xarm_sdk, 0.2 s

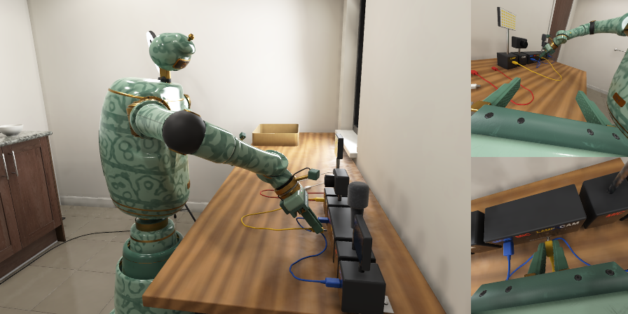R 566 -369 65, 59 -11 -80, -19 -98 0, 15. L 381 155 116, 22 -97 -7, -98 -22 0, 110. Base. Camera 362 -1189 468, -2 97 -24, 100 1 -3
right.set_servo_cartesian([565.7, -369.4, 65.0, -179.9, -36.8, -10.9])
right.set_gripper_position(115)
left.set_servo_cartesian([380.5, 154.5, 115.7, -178.2, -85.7, -79.0])
left.set_gripper_position(850)
base.move(0.0, 0.0, 0.0)

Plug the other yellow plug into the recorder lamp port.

right.set_servo_cartesian([573.0, -371.3, 61.9, -179.9, -36.8, -10.9])
right.set_gripper_position(4)
left.set_servo_cartesian([380.5, 154.7, 115.6, -178.0, -85.7, -79.2])
base.move(0.1, 0.0, 0.0)
